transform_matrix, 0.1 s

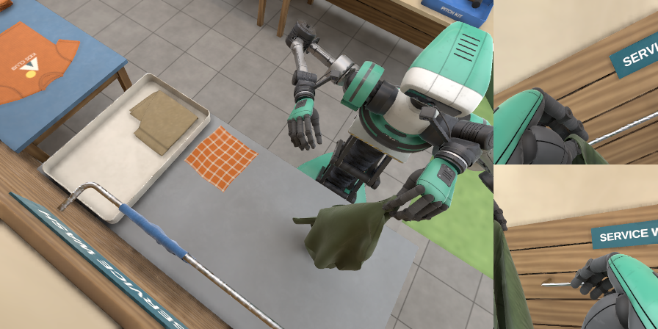R 462 -231 519, 50 74 -44, 78 -17 60, 55, tips 15 12 124, 21 82 125, 4 82 125, -13 82 122, -27 85 109. L 594 -16 658, 54 -23 -81, -83 -3 -55, 0, tips 13 -48 121, 22 -54 125, 2 -55 125, -12 -48 122, -27 -50 109. Base. Camera 925 -212 1234, -37 -18 -91, -56 83 6
right matrix: -0.372 0.780 0.504 0.462 0.644 -0.174 0.745 -0.231 0.668 0.601 -0.438 0.519; gripper: 0.055; thumb: 0.015 0.012 0.124; index: 0.021 0.082 0.125; middle: 0.004 0.082 0.125; ring: -0.013 0.082 0.122; little: -0.027 0.085 0.109
left matrix: -0.104 -0.833 0.544 0.594 -0.973 -0.029 -0.231 -0.016 0.208 -0.553 -0.807 0.658; gripper: 0.000; thumb: 0.013 -0.048 0.121; index: 0.022 -0.054 0.125; middle: 0.002 -0.055 0.125; ring: -0.012 -0.048 0.122; little: -0.027 -0.050 0.109
base: 0.000 0.000 0.000

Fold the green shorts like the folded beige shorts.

right matrix: -0.294 0.822 0.487 0.457 0.589 -0.246 0.770 -0.239 0.753 0.514 -0.412 0.484; gripper: 0.057; thumb: 0.015 0.011 0.124; ring: -0.013 0.083 0.122; little: -0.027 0.086 0.109
left matrix: -0.006 -0.812 0.583 0.597 -0.990 -0.077 -0.118 -0.019 0.140 -0.578 -0.804 0.660; thumb: 0.020 -0.076 0.103; index: 0.019 -0.032 0.115; middle: 0.004 -0.043 0.119; ring: -0.012 -0.048 0.121
